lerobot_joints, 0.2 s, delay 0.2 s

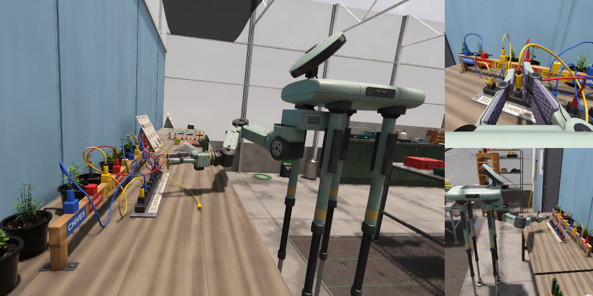R joints 71 100 -106 147 -18 -56 -71, 724 82 970, 94 35 -2, 35 -94 3, 12. Torso joints 613. Base. Camera 654 966 1174, -14 -98 -16, -99 13 8
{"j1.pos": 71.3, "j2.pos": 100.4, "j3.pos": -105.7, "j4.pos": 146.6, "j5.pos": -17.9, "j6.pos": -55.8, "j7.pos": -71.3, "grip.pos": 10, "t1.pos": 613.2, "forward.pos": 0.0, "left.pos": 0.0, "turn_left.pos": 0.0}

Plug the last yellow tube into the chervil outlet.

{"j1.pos": 71.4, "j2.pos": 100.4, "j3.pos": -105.7, "j4.pos": 146.6, "j5.pos": -18.0, "j6.pos": -55.7, "j7.pos": -71.3, "grip.pos": 0, "t1.pos": 613.0, "forward.pos": 0.0, "left.pos": 0.0, "turn_left.pos": 0.0}
